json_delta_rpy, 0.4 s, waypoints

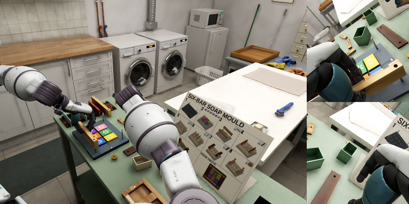R 724 -239 134, 0 0 -100, 97 -26 0, 26, tips 21 26 153, 22 90 155, 8 54 93. L 587 34 100, 1 -1 -100, -96 26 -1, 14, tips 21 -39 153, 33 -74 154, 9 -74 155. Base. Camera 116 -646 728, 72 46 -52, 56 -83 4

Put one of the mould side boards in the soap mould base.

{"right": {"position": {"x": 0.1, "y": 0.0, "z": 0.0}, "thumb": {"thumb_x": 0.0, "thumb_y": 0.2, "thumb_z": 0.0}, "index": {"index_x": -0.2, "index_y": -0.3, "index_z": 0.0}, "middle": {"middle_x": -0.2, "middle_y": 0.1, "middle_z": 0.3}}, "left": {"position": {"x": 0.8, "y": 0.4, "z": -33.2}, "grip": 0.00, "thumb": {"thumb_x": 1.3, "thumb_y": -15.3, "thumb_z": -4.5}, "index": {"index_x": -0.4, "index_y": 7.6, "index_z": -2.0}, "middle": {"middle_x": -0.6, "middle_y": 7.5, "middle_z": -3.1}}}
